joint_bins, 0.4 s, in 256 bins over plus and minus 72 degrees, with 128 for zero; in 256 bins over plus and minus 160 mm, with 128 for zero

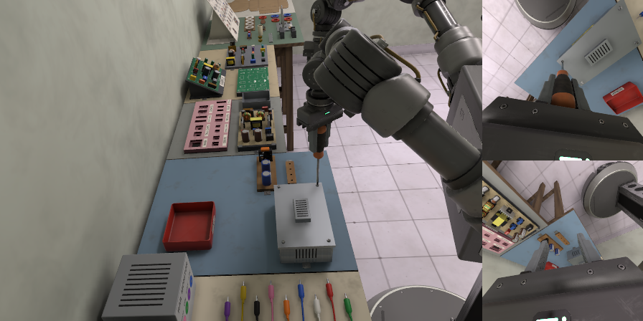R joints -33 125 40 100 -69 43 49, 478 -412 232, 4 34 -94, -99 12 0, 55. L joints 128 -9 -103 90 -70 37 150, 439 -67 216, 0 0 -100, 67 74 0, 29. Torso joints 626. Camera 372 720 782, 27 -74 -61, -96 -27 -10

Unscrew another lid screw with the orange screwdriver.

128 128 128 128 128 128 128 128 129 128 128 128 129 130 127 1 129
